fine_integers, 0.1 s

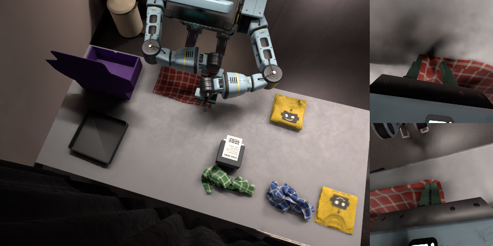R 380 130 816, -1 0 -100, -2 100 0, 3. L 514 132 814, -1 -1 -100, 1 -100 1, 46. Base. Camera 1040 232 2142, -28 -12 -95, -29 96 -4
37958,13004,81645,264,-31350,-50,279,51385,13225,81374,31364,80,-107,4591,0,0,0

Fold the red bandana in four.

38131,13016,82846,132,-31352,-60,501,51373,13231,80967,31332,82,-151,4584,6,20,1
